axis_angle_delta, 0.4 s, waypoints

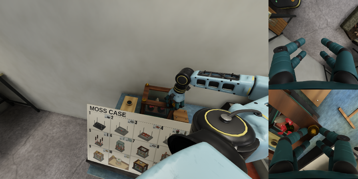R 259 -465 203, 0 0 -100, -99 16 0, 24, tips 18 -19 131, 19 20 131, -19 15 131, -19 -16 131. L 444 393 297, 1 0 -100, 10 100 0, 36, tips 19 26 131, 19 -26 131, -19 -26 131, -19 26 131. Base. Head -39 44. Camera 116 -52 700, 56 -45 -70, -62 -78 0

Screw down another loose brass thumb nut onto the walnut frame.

right position: 1.3 -0.9 0.0; rotation: 0.00 0.00 -1.00 47.0; gripper: 0.4; thumb: 0.0 2.6 -1.2; index: 0.0 -3.7 -2.1; middle: 0.0 -3.4 -2.0; ring: 0.0 3.3 -1.9
left position: 0.0 0.0 0.0; gripper: 3.6; thumb: 0.0 0.0 0.0; index: 0.0 0.0 0.0; middle: 0.0 0.0 0.0; ring: 0.0 0.0 0.0
base: 0.0 0.0 0.0
